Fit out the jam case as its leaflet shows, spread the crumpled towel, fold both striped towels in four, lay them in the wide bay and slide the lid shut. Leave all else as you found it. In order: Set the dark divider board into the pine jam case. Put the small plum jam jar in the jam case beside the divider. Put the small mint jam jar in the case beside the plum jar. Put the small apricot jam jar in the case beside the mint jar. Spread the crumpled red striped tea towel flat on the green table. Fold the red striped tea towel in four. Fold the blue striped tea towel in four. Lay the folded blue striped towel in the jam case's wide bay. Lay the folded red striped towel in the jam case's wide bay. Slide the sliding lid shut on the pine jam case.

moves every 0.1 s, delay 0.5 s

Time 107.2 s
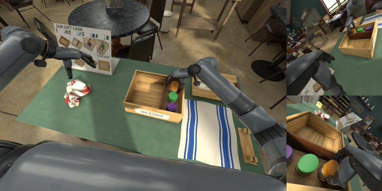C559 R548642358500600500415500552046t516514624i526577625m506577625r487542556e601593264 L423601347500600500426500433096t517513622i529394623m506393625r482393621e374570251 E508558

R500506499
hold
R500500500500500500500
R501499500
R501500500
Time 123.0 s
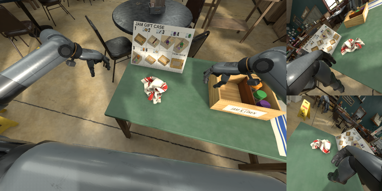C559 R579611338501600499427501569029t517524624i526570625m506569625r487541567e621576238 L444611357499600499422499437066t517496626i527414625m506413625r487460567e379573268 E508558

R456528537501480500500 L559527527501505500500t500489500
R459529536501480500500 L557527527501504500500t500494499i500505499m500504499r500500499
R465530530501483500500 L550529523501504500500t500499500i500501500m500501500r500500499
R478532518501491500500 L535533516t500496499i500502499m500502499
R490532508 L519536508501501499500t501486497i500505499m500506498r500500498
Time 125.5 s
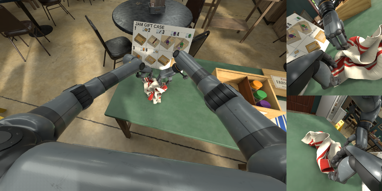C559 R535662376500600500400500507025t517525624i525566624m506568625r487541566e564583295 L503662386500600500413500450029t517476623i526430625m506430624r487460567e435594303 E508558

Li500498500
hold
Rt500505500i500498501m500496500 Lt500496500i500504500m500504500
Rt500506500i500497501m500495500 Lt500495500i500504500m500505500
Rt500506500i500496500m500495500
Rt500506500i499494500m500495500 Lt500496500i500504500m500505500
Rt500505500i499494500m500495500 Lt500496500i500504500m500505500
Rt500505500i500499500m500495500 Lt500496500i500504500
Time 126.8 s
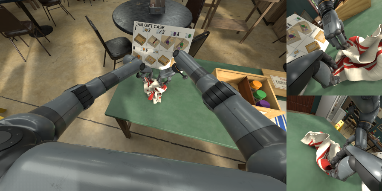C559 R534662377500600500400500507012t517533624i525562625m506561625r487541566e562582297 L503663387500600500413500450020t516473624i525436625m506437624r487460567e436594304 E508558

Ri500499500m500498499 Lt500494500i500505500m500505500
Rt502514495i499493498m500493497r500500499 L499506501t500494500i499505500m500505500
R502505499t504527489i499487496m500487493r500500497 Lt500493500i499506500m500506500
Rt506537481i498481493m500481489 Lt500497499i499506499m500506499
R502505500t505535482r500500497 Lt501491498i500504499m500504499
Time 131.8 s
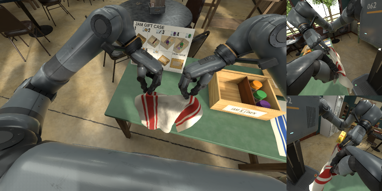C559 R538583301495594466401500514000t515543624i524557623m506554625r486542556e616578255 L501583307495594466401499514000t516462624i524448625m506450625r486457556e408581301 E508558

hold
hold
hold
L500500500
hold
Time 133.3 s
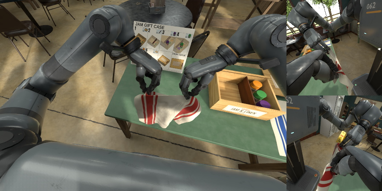C559 R539583301495594466401500514000t516545623i524557623m506553625r486542556e616578255 L501583307494594466401499514000t516461624i524448625m506450625r486457556e407581300 E508558

hold
hold
hold
hold
hold
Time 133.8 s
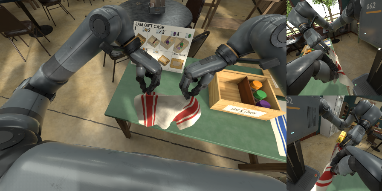C559 R539583301495594466401500514000t516545623i524557623m506553625r486542556e616578255 L501583307494594466401499514000t516461624i524448625m506450625r486457556e407581300 E508558

R501512507502500499500 L501511507502500500500
R502524515504499498500 L502524515505500500500
R502533521506499497500 L503533521507501500500
R502539525507499497500 L504538524508501500500
R503541526508499497500 L504541525508501500500
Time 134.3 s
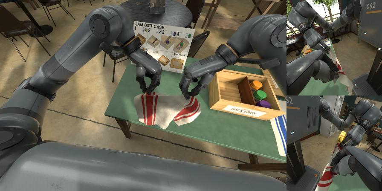C559 R539583301495594466401500514000t516545623i524557623m506553625r486542556e616578255 L501583307494594466401499514000t516461624i524448625m506450625r486457556e407581300 E508558

R503541527509500497500 L504541526509500500500
R504539529509500497500 L504539528509500500500
R504538531509500497500 L505538531509501500500
R504535534509500497500 L505536534509500501500
R505534536509500497500 L506534536510500501500
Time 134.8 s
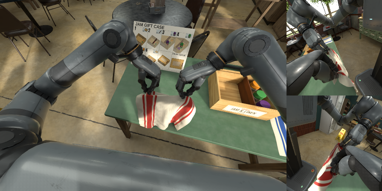C559 R540596309499596473401502513000t516545623i524557623m506553625r486542556e614581255 L502596315494596474401498515000t516461624i524448625m506450625r486457556e407584299 E508558

R505532537509499497500 L506533537510500501500
R505532536510500496500 L506532537510500500500
R505532536510500496500 L505532537510500500500
R505532537509500497500 L505532536510500501500
R505531538509500497500 L506531537510500501500
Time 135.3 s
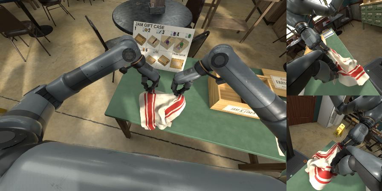C559 R542617326504599487401506514000t516545623i524557623m506553625r486542556e610586258 L504616331493599489401495514000t516461624i524448625m506450625r486457556e411588298 E508558

R506530538509500496500 L506530539510500501500
R506528540509500497500 L506529540509500500500
R506526542507500498500 L506526542508500500500
R506524544507500498500 L506524544507500500500
R506522544506500497500 L506522545507500501500
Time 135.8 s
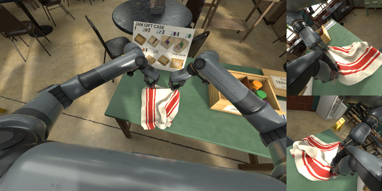C559 R545634346510599502401509514000t516545623i524557623m506552625r486542556e603590265 L507634352492600505401491513000t516461624i524448625m506450625r486457556e419590301 E508558

R506521543506500497500 L506521544506500501500
R506519541506500498500 L506519541506500500500
R505515533505501499500 L505514533505500500500
R504510522503501499500 L503509523504500500500
R502504511502500499500 L501504512503500500500
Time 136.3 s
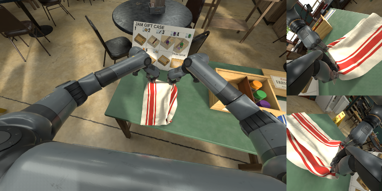C559 R548649368514598515402512516000t516545623i524557624m506551624r486542556e592592276 L510648374491598518401489512000t516461624i524448625m506450624r486457556e432590306 E508558

R501500504
hold
hold
hold
hold
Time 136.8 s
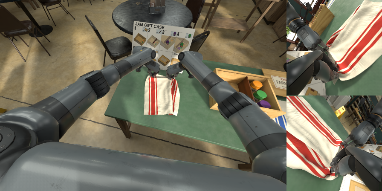C559 R550658387517596522402514517000t516545623i524557624m506551624r486542556e575586290 L513658392490596526401487511000t516461624i524448625m506450624r486457556e455582310 E508558

Rt505527486i499489496m500488493r500500501 Lt505468485i499516493m500513492r500501501
Rt502507495i500499499m500501498r500499504 L500500500t503487494i500500499m500499497r500502504
Rt501484501i501511501m500515501r500500507 Lt501510499i501485500m500484500r500502507
Rt500475501i501515501m500516500r500498509 Lt501519500i502481499m500480500r500500507
Rt498471501i501515501m500522501 Lt500523500i502481499m500478501r500500506
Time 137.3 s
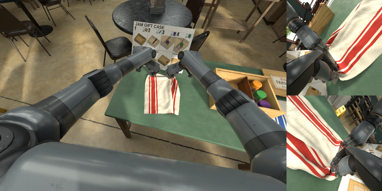C559 R551658388518596523402514517000t516545623i524557624m506551624r486542556e574586291 L513658393490596527401487510000t516461624i524448625m506450624r486457556e456582311 E508558

Rt499483500i501508500m500513500 Lt500514500i501489499m500488500r500501504
Rt500494500i500502500m500506500 Lt500504500i500496500m500496501
hold
Rt500501500 Lm500501500
hold
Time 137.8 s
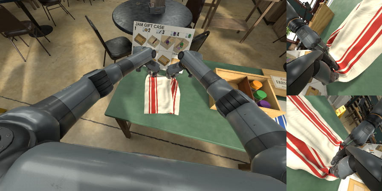C559 R551658388518596523402514517012t518536623i525566624m506562624r487542563e574586291 L513658393490596527401487510013t517467623i525437625m506438624r487459562e457582311 E508558

R502500499t500501500 L499500500
R506500499 L496500500
R509500499 L494500500
R510500498 L493500501
R511500498 L493500501
R511500499 L494499501
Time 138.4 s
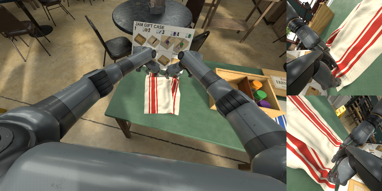C559 R551658388518596523402514517037t517520624i526573625m506574624r487540567e574586291 L513658393490596527401487510036t517480624i526426625m506427624r487460566e457582311 E508558

R510499499 L494499501
R510499498 L493500501
R507492498 L494493499
R503479498 L498478497
R500475487499499501500 L500474484498499500500
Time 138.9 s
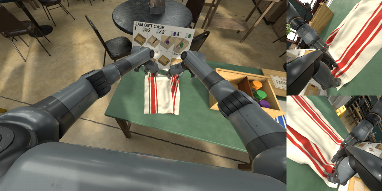C559 R555658387518596523402514517036t517520624i526573625m506573624r487540567e576586290 L510658394490596527401487510036t517479624i526426625m506427624r487460566e454582311 E508558

R499483467496498502500 L501484462496498498500e455515489
R498493450494496503500 L501496444494497497500
R497501440493495504500e536512460 L501503435492496497500
R497506436493495505500 L501507431491496497500
R497508435492495505500 L501508431491496496500
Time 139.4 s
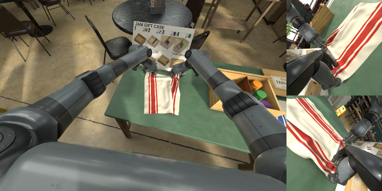C559 R559654386518596523402514517036t517520624i526573625m506573624r487540567e580586288 L508654394490596527401487510036t517479624i526426625m506427624r487460566e448583311 E508558

R497507436492495505500 L501508431492496496500
R497507437492495505500 L501508432492496496500
R497507441492495505500 L501507436492496497500
R497506451493496504500 L501505447493497498500
R498505463495497503500 L501504460495498498500
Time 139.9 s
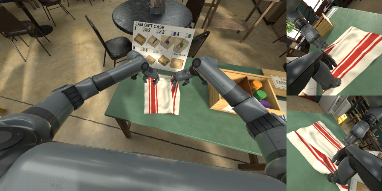C559 R558651361511598515401510509036t517520624i526573625m506573624r487540567e599591270 L508651366493598517401492506036t517479624i526426625m506427624r487460566e425594301 E508558

R499504476496498502500 L501503475496499498500
R500502486 L501502486
R499501494 L500501494
hold
R500500500
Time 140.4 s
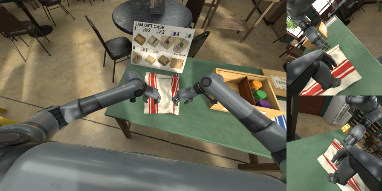C559 R556654330503600504400503500036t517520624i526573625m506573624r487540567e609593249 L509654332498600504400498499036t517479624i526426625m506427624r487460566e412603284 E508558

hold
R501502500 L500503501
R501508500 L500510503
R501514500 L500516503
R501517500 L500518502
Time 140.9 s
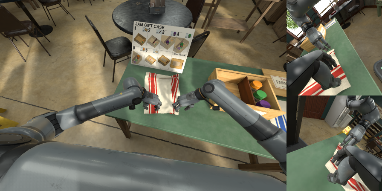C559 R556655322501600500400501498036t517520624i526573625m506573624r487540567e610593244 L509655324500600500400500498036t517479624i526426625m506427624r487460566e410604280 E508558

R500515500 L500516501
R500509500 L500510500
R500505500 L500505499
R500504500 L499505500
L499505500
R501505501
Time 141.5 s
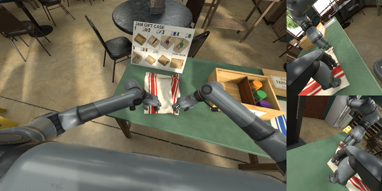C559 R556660322501600500400501498036t517520624i526573625m506573624r487540567e609594244 L509661325500600500400500498036t517479624i526426625m506427624r487460566e411605279 E508558

Rm500500501
hold
hold
R503504500i500501501 Lt500496500i500504500m500504500
R509504501i500502501 Lt500495500
R514504501 Lm500504500
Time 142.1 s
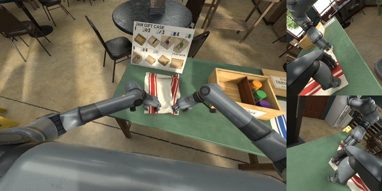C559 R556663323500600500400500498036t517520624i526572624m506573624r487540567e609595245 L510663325500600501400500498036t517480624i526427624m506427624r487460566e412606280 E508558

R516504500499500499500 L499504500t500495500i500505500m500504500
R516504500i500498500 Lt500495500m500504500
R517504501 Lt500495500i500505500m500504500
R516504500 Lt500495500i500505500m500504500
R516504500i500497499 Lt501495500i500505500m500504500
R516504500 Lt501494500i500505500m500504500
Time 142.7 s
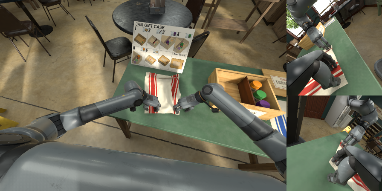C559 R559662323500600501400500498037t517520624i526575625m506574625r487540567e609595245 L510663325500600501400500498031t516477624i526430625m506431624r487460566e412606280 E508558

R516504500i500497499 Lt501494499i500505500m500504500
R516504500 Lt500493499i500505500m500504500
R516504500 Lt500493499i500505500m500504500
R516504500m500499500 L499504500t500496500i499505500m500505500
R516504500 Lt500497500i499506500m500505500
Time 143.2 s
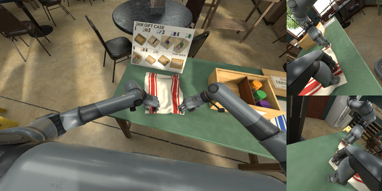C559 R567662323500600500400500498037t517520624i526574625m506573625r487540567e611593244 L510663325500600501400500498020t516472624i525436625m506437624r487460566e412606280 E508558

R514504500 Lt500497500i500502500m500505500
Ri500501501 Lt500496500i500501499m500505500
Rm500494500 Lt500496500m500506500
Rm500492499 Lt500495500m500507499
Rm500491499 Lt500494500m500502499
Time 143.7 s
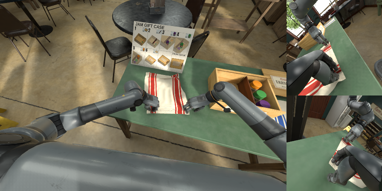C559 R574662323500600501400500498036t517521624i526572624m506574625r487540567e612592243 L510662325501600500400501498006t517465623i525441625m506443624r487460566e412606280 E508558

Rm500491499 Lt500493499
Rm500491499 Lt501493498i500503500m500506498
Lt502481492i499509497m500513494r500500498
R501501501500500500500i500501499m500493499 Lt504470486i499515494m500519491r500500497
R501497501500500499500 Lt505466482i499517492m500521488
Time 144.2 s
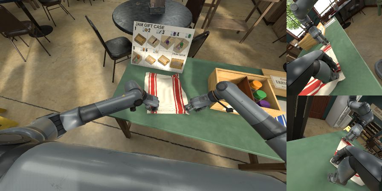C559 R576662323500600501400500498038t517521624i526573625m506577625r487540567e612591243 L510662325501600501400501499002t516463624i524442625m506446626r487460566e412606280 E508558

R501490500 Li499516493m500520489r500500497
R494488500499501499500m500503500 L497504499499499501500r500500497
R483493500499502499500m500505501 L497504499
R476499501500502499500 Lr500500497
R474501502500502500500i500499501
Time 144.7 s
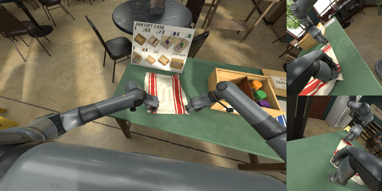C559 R576662323499600501400499498034t517520624i526573625m506569624r487540567e612591243 L510662325501600501400501499000t516459624i524444624m506447625r487460564e411606279 E508558

R475502502500502500500m500501500 Lr500499497
R478502502500502500500
R484502501 Lr500499498
Lr500499499
Lr500499499
